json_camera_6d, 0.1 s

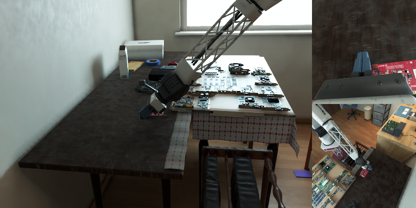R -54 42 1258, -70 64 31, 5 -39 92, 0. Camera 595, -4 -92 -39
{"arm": {"position": [-0.054, 0.042, 1.258], "rotation": [-0.709, -0.662, -0.245, 0.047, -0.391, 0.919], "gripper": 0.000}}

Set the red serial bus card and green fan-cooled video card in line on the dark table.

{"arm": {"position": [-0.058, 0.037, 1.255], "rotation": [-0.710, -0.659, -0.246, 0.046, -0.392, 0.919], "gripper": 0.000}}
